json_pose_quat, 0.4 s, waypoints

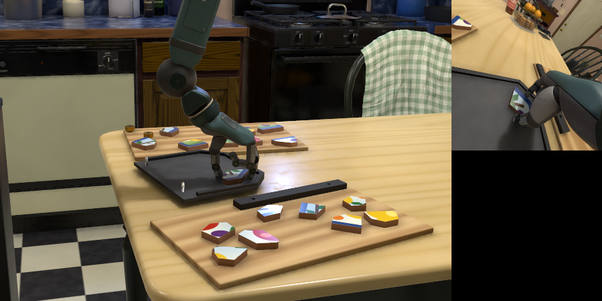R 441 72 779, 1 15 -99, 100 -7 0, 30, tips 15 15 124, 15 78 125, 6 44 73. Base. Camera 409 -1138 1198, 1 96 -29, 100 0 2
{"arm": {"position": [0.441, 0.072, 0.779], "rotation": [0.051, -0.728, -0.682, -0.053], "gripper": 0.030, "thumb": [0.015, 0.015, 0.124], "index": [0.015, 0.078, 0.125], "middle": [0.006, 0.044, 0.073]}, "base": [0.000, 0.000, 0.000]}

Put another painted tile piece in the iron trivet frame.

{"arm": {"position": [0.442, 0.073, 0.790], "rotation": [0.043, -0.726, -0.684, -0.063], "gripper": 0.031, "middle": [0.006, 0.044, 0.074]}}
